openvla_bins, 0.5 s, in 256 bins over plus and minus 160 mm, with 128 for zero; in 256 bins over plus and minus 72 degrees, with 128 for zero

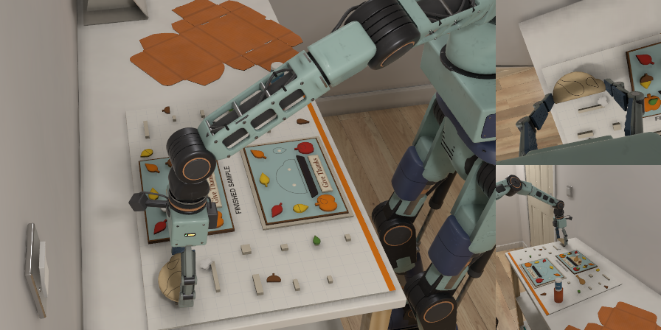R -120 199 1238, -11 76 64, -19 -64 74, 114. Base. Camera 1018, -1 -75 -66

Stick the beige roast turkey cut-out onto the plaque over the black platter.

169 83 163 128 128 128 199 128 128 128
